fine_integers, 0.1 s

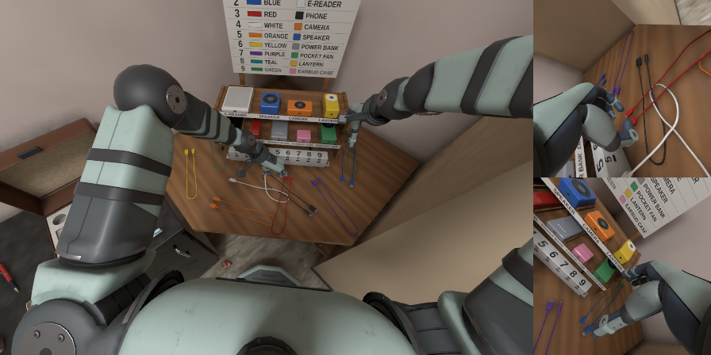R 530 -189 1094, 0 0 -100, 100 0 0, 81, tips 13 -10 103, 18 89 104, 3 90 105, -11 90 102. L 492 13 890, 11 0 -99, 6 100 1, 9, tips 14 -25 90, 15 -55 91, 6 -37 62, -9 -33 55. Base. Head 5 58. Camera 123 6 1478, 52 5 -85, 10 -100 0
53000,-18890,109361,-22204,-22201,33,8060,1251,-1033,10330,1776,8897,10428,329,8962,10529,-1056,8988,10218,49170,1348,88977,915,30343,99,859,1434,-2471,9016,1450,-5485,9142,552,-3694,6223,-868,-3342,5509,0,0,0,952,10192

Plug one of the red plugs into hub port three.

52946,-18905,109387,-22201,-22199,34,8060,1251,-1032,10330,1776,8897,10428,329,8961,10529,-1056,8988,10219,44875,-1507,87099,677,31498,36,893,1438,-2459,9015,1512,-5475,9146,552,-3717,6193,-870,-3322,5499,11,1,-1,952,10192
